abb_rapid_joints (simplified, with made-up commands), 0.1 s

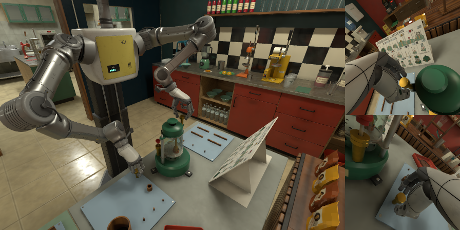R joints 58 50 -125 117 -8 -68 131, 449 -193 58, 0 0 -100, 100 1 0, 39, tips 14 23 134, 26 78 135, 7 78 135, -11 43 71. L joints 96 38 -116 133 50 -85 154, 520 78 284, 0 -1 -100, -88 -48 1, 32, tips 15 -27 134, 26 -75 135, 7 -75 135, -11 -44 71. Torso joints 889. Base. Camera 980 -506 700, -59 65 -48, 74 67 0
T_ROB_R: MoveAbsJ [57.8,49.7,-124.7,117.3,-8.2,-68.2,131.2], v10, fine, tool0;
T_ROB_R: g_MoveTo 38.9;
T_ROB_R: Set_thumb [14.0,23.0,134.3];
T_ROB_R: Set_index [25.7,78.4,135.3];
T_ROB_R: Set_middle [7.0,77.8,134.9];
T_ROB_R: Set_ring [-10.9,43.4,70.9];
T_ROB_L: MoveAbsJ [96.4,37.7,-115.6,133.4,49.7,-85.5,154.0], v10, fine, tool0;
T_ROB_L: g_MoveTo 32.2;
T_ROB_L: Set_thumb [14.6,-26.5,133.7];
T_ROB_L: Set_index [25.5,-74.9,135.3];
T_ROB_L: Set_middle [6.8,-75.0,135.0];
T_ROB_L: Set_ring [-10.7,-43.6,71.3];
Set_torso [888.6];
Set_base [0.0,0.0,0.0];

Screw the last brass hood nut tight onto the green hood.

T_ROB_R: MoveAbsJ [57.8,49.7,-124.7,117.3,-8.3,-68.2,131.2], v10, fine, tool0;
T_ROB_R: g_MoveTo 38.7;
T_ROB_R: Set_thumb [14.2,23.5,134.7];
T_ROB_R: Set_index [25.7,78.9,135.6];
T_ROB_R: Set_middle [7.0,77.9,134.9];
T_ROB_R: Set_ring [-11.4,43.3,71.1];
T_ROB_L: MoveAbsJ [96.6,37.5,-115.7,133.3,49.7,-85.7,153.8], v10, fine, tool0;
T_ROB_L: g_MoveTo 32.7;
T_ROB_L: Set_thumb [14.7,-25.5,133.7];
T_ROB_L: Set_index [26.0,-75.1,135.4];
T_ROB_L: Set_ring [-10.7,-43.7,70.6];
Set_base [0.1,0.0,0.0];
